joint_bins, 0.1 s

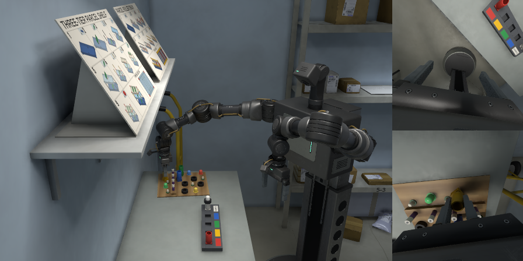R joints 83 53 -117 48 -63 18 -72, 521 -633 56, 0 0 -100, -31 -95 0, 27. L joints 119 17 -103 134 -68 17 -153, 369 117 286, 0 0 -100, 0 -100 0, 110. Torso joints 747. Base. Camera 1267 1041 1060, -46 -80 -37, -87 50 -1

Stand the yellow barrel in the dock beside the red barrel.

130 129 128 130 126 127 128 53 128 128 128 128 128 128 128 255 128 128 128 128
